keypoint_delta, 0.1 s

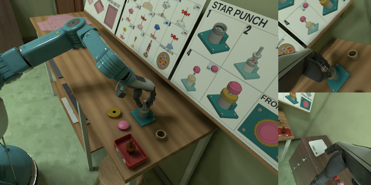R -282 308 178, 0 100 0, 84 0 -54, 96, tips 15 -12 123, 21 106 124, 4 106 125. L 58 506 541, 9 100 3, -92 9 -39, 13, tips 15 -33 124, 25 -60 126, 6 -62 125. Base. Camera 581, 5 64 77, 100 -8 0

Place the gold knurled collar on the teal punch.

L500500500491501496509499504t500504500i499494500m500496500 B500500500
